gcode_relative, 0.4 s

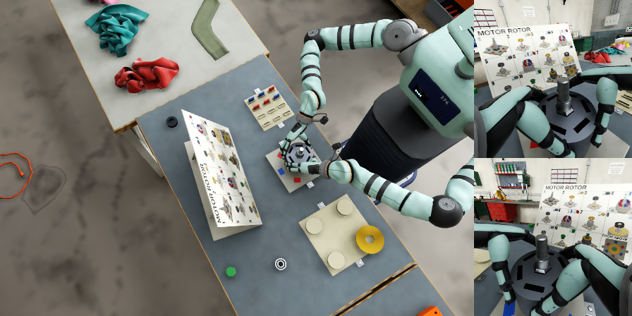R 547 -110 91, 11 66 -74, 98 -17 -1, 81, tips 8 -10 103, 15 96 100, 1 93 105. L 554 -79 93, -16 -59 -79, -97 25 1, 81, tips 9 10 103, 15 -97 100, 1 -91 105. Base. Camera 930 186 1279, -14 -31 -94, -86 50 -4

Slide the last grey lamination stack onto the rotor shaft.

T1 G91 G1 X-1.2 Y-4.4 Z5.5
T1 M100 (thumb) 1.2 -6.7 -2.8
T1 M100 (index) -0.1 7.5 -5.6
T1 M100 (middle) 0.2 7.0 -4.6
T2 G91 G1 X1.1 Y4.8 Z6.8
T2 M100 (thumb) 1.1 7.7 -2.6
T2 M100 (index) 0.6 -7.8 -5.4
T2 M100 (middle) 0.2 -6.7 -4.5
